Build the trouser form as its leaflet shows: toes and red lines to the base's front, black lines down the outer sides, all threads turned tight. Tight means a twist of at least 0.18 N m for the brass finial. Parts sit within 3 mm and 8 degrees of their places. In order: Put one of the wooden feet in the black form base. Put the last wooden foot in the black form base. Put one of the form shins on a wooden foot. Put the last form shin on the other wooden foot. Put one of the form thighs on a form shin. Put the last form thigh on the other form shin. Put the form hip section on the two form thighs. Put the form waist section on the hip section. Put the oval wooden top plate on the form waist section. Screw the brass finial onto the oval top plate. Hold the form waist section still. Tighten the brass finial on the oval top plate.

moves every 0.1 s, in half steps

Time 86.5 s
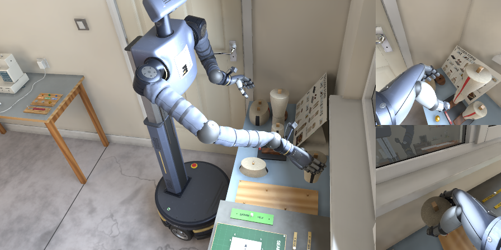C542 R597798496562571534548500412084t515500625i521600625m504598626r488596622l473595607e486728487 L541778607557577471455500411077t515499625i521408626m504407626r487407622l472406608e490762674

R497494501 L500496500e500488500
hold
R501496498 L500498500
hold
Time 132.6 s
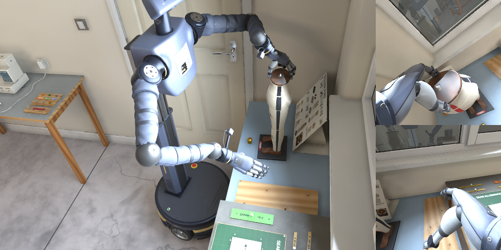C542 R531795498543576548575500433096t515477617i521617618m504617619r487617615l472614595e430720457 L575741582500600501403499522087t515504624i523402626m506402625r490457556l478458550e552711666

Lt500502500i500498500m500498500
Lt500502500i500497500m500497500
Lt500503500i500497499m500496500
Lt501505499i500496499m500494500r500502504l500502504
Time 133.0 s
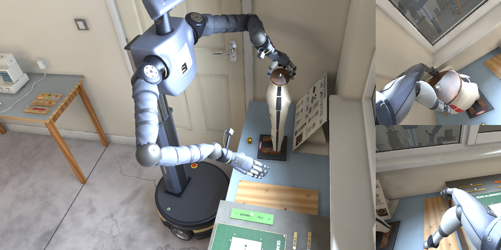C542 R531795498543576548575500433096t515477617i521617618m504617619r487617615l472614595e430720457 L575741581499600501403499522095t514508624i523399626m506398625r490457556l478458551e552711666

Lr500501503l500501503
L499500502r500502506l501502505
Lr500501504l501501503
Li500499500r500500504l500500503
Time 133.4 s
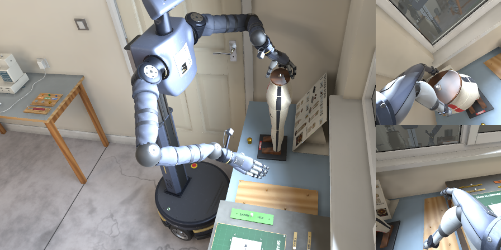C542 R531795498543576548575500433096t515477617i521617618m504617619r487617615l472614595e430720457 L575741582499600501403499522096t515511623i524396625m506394625r490459562l478461556e552711666

Lr500500502l500500503
Lr500500502l500500502
Lr500500502
Lr500500502l501500501
hold
Lr500501501
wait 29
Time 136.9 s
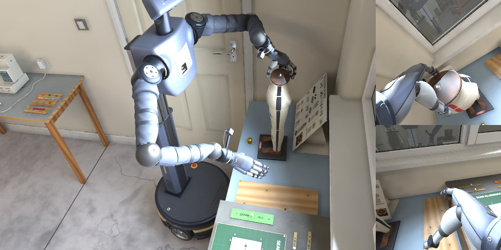C542 R531795498543576548575500433096t515477617i521617618m504617619r487617615l472614595e430720457 L575741582499600501403499522096t515511623i523396625m506394625r490460566l479461559e552711666

L498486499
L499468497
L492444494
L476432486t500491501i500504500m500505500
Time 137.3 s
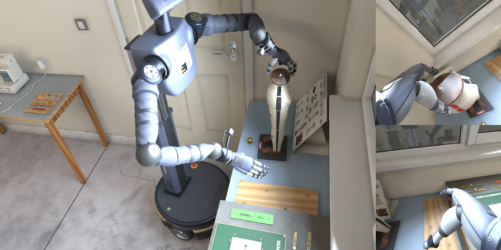C542 R531795498543576548575500433096t515477617i521617618m504617619r487617615l472614595e430720457 L575735581499600501403499522096t515511623i523396625m506394625r490460566l479461559e554709664

L443446467t500484501i500511500m500513500e526464453
L412474449t500485501m500513501e532446437
L396500441t500488500i500506498m500513500e532434424
L392518439t500487500i500509499m500512500e526434412
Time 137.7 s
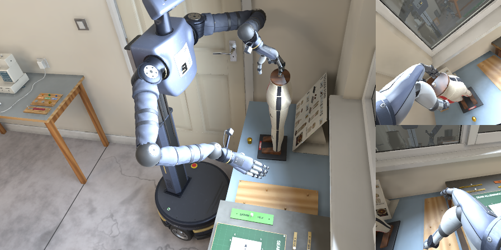C542 R531795498543576548575500433096t515477617i521617618m504617619r487617615l472614595e430720457 L558728572500600501403500522070t515494625i523408625m506409625r490460566l479461559e559699652

L396538445500500500500t500493500i500513500m500512500e517440403
L401554452t500495500i500512500m500506500e512444401
L412578469499494502500t500497500i500505500m500505500e502452403
L428596486499488502500i500503500m500504500e495464408
